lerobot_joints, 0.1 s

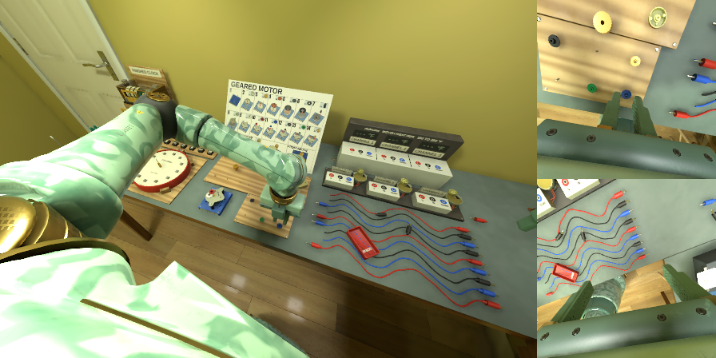R joints 97 57 -76 91 136 -129 80, 519 -355 232, 0 0 -100, 0 -100 0, 110. L joints 92 37 -107 116 102 -88 118, 404 142 42, 0 0 -100, 18 -98 0, 20. Torso joints 305. Base. Camera 148 39 530, 58 33 -74, 49 -87 0
{"right_j1.pos": 96.8, "right_j2.pos": 56.6, "right_j3.pos": -75.8, "right_j4.pos": 90.5, "right_j5.pos": 135.6, "right_j6.pos": -129.1, "right_j7.pos": 80.1, "right_grip.pos": 100, "left_j1.pos": 92.1, "left_j2.pos": 37.2, "left_j3.pos": -107.0, "left_j4.pos": 116.1, "left_j5.pos": 101.5, "left_j6.pos": -88.0, "left_j7.pos": 117.5, "left_grip.pos": 19, "t1.pos": 304.7, "forward.pos": 0.0, "left.pos": 0.0, "turn_left.pos": 0.0}

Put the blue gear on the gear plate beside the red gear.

{"right_j1.pos": 96.8, "right_j2.pos": 56.6, "right_j3.pos": -75.7, "right_j4.pos": 90.5, "right_j5.pos": 135.6, "right_j6.pos": -129.0, "right_j7.pos": 80.0, "right_grip.pos": 100, "left_j1.pos": 91.7, "left_j2.pos": 37.4, "left_j3.pos": -107.0, "left_j4.pos": 116.0, "left_j5.pos": 101.0, "left_j6.pos": -87.7, "left_j7.pos": 117.2, "left_grip.pos": 19, "t1.pos": 304.7, "forward.pos": 0.1, "left.pos": 0.0, "turn_left.pos": 0.0}
